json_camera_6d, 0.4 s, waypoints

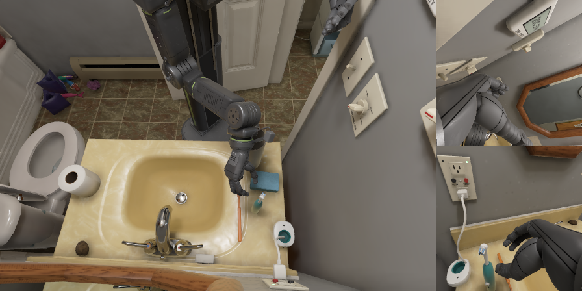R 87 114 659, 48 70 54, -69 68 -27, 30, tips 13 18 105, 20 61 105, 5 61 105, -8 34 56, -18 33 50. L 175 -252 406, -83 48 -27, -50 -87 1, 81, tips 13 10 103, 18 -89 104, 3 -89 105, -11 -90 102, -24 -88 86. Camera 1641, -5 -41 -91
{"right": {"position": [0.087, 0.114, 0.659], "rotation": [0.550, 0.243, -0.799, -0.687, 0.676, -0.266], "gripper": 0.030, "thumb": [0.013, 0.018, 0.105], "index": [0.020, 0.061, 0.105], "middle": [0.005, 0.061, 0.105], "ring": [-0.008, 0.034, 0.056], "little": [-0.018, 0.033, 0.050]}, "left": {"position": [0.175, -0.252, 0.406], "rotation": [0.231, -0.149, -0.962, -0.501, -0.865, 0.013], "gripper": 0.081, "thumb": [0.013, 0.010, 0.103], "index": [0.018, -0.089, 0.104], "middle": [0.003, -0.089, 0.105], "ring": [-0.011, -0.090, 0.102], "little": [-0.024, -0.088, 0.086]}}

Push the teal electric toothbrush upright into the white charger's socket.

{"right": {"position": [0.110, 0.144, 0.676], "rotation": [0.576, 0.242, -0.781, -0.667, 0.692, -0.278], "gripper": 0.030, "thumb": [0.013, 0.018, 0.105], "index": [0.020, 0.060, 0.106], "middle": [0.005, 0.060, 0.105], "ring": [-0.008, 0.034, 0.056], "little": [-0.018, 0.033, 0.050]}, "left": {"position": [0.175, -0.252, 0.406], "rotation": [0.231, -0.149, -0.961, -0.501, -0.866, 0.014], "gripper": 0.081, "thumb": [0.013, 0.010, 0.103], "index": [0.018, -0.089, 0.104], "middle": [0.003, -0.089, 0.105], "ring": [-0.011, -0.090, 0.102], "little": [-0.024, -0.088, 0.086]}}
